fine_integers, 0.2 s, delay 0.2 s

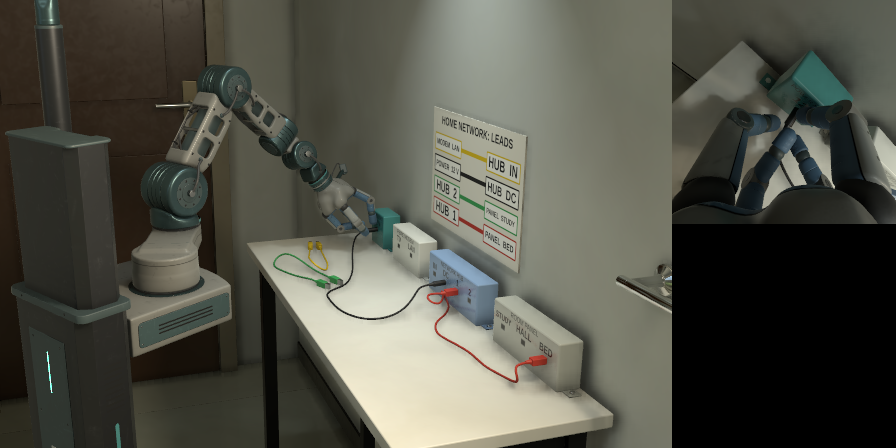R 683 -17 52, 52 -35 -78, -57 -82 0, 21, tips 0 -20 157, 35 0 157, 0 20 158, 7 0 143. Base. Camera -942 -1349 666, 72 63 -28, 66 -75 0
68301,-1665,5150,26642,-8349,9408,2082,0,-1955,15717,3458,0,15700,0,2027,15775,739,0,14282,0,0,0

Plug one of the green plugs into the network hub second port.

64131,-2399,8244,26233,-9897,8425,2059,0,-1977,15695,3497,0,15711,0,2013,15778,704,0,14314,-17,0,4
